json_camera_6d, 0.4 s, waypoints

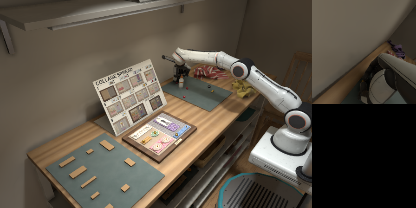R 149 -176 1714, -15 80 58, 40 -49 77, 0, tips 24 52 154, 26 80 157, 9 62 99, -14 57 88, -30 57 79. Base. Camera 790, 3 -84 -54
{"arm": {"position": [0.149, -0.176, 1.714], "rotation": [-0.902, -0.355, 0.247, 0.404, -0.487, 0.774], "gripper": 0.000, "thumb": [0.024, 0.052, 0.154], "index": [0.026, 0.080, 0.157], "middle": [0.009, 0.062, 0.099], "ring": [-0.014, 0.057, 0.088], "little": [-0.030, 0.057, 0.079]}, "base": [0.000, 0.000, 0.000]}

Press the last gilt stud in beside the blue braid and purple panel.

{"arm": {"position": [0.150, -0.201, 1.682], "rotation": [-0.905, -0.350, 0.240, 0.396, -0.489, 0.777], "gripper": 0.000, "thumb": [0.026, 0.059, 0.151], "index": [0.027, 0.073, 0.154], "middle": [0.009, 0.063, 0.093], "ring": [-0.015, 0.059, 0.083], "little": [-0.030, 0.058, 0.076]}, "base": [0.000, 0.000, 0.000]}
